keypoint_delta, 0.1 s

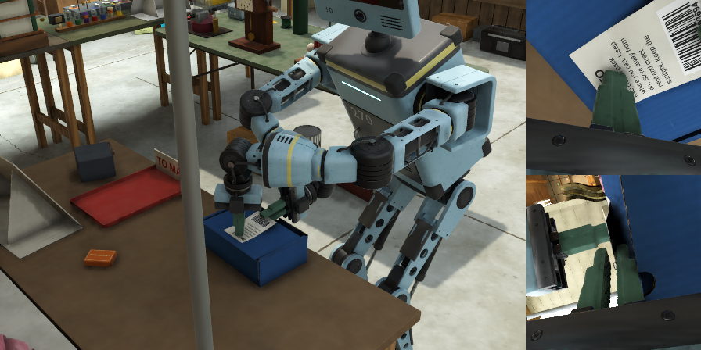R -11 864 1351, -77 13 -63, 10 99 8, 8. L -77 865 1293, -1 100 1, 100 2 -9, 0. Base. Camera 956, -1 48 88, 100 2 0

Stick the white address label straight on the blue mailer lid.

R519493520500496501501505501 L500508498505499501496499502 B500500500
